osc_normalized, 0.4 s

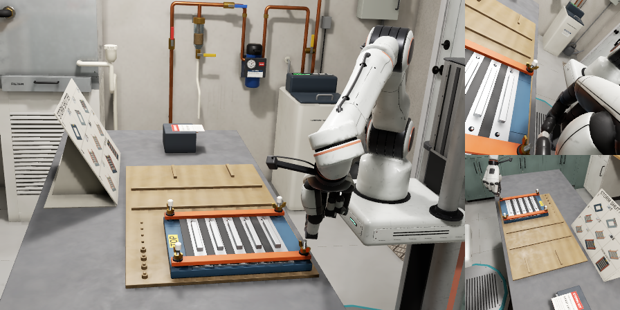R 408 364 91, 1 -1 -100, -34 -94 1, 0, tips 25 59 153, 25 88 155, 9 64 89, -15 61 80, -31 59 72. Base. Camera 795 1361 645, -19 -92 -34, -98 18 5

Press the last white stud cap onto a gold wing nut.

[-0.010, 0.023, -0.012, 0.000, 0.000, 0.000, 1.00, 0.000, 0.000, 0.000, 0.000, 0.000, 0.000, 0.000, 0.000, 0.000, 0.000, 0.000, 0.000, 0.000, 0.000, 0.000, 0.000, 0.000, 0.000]
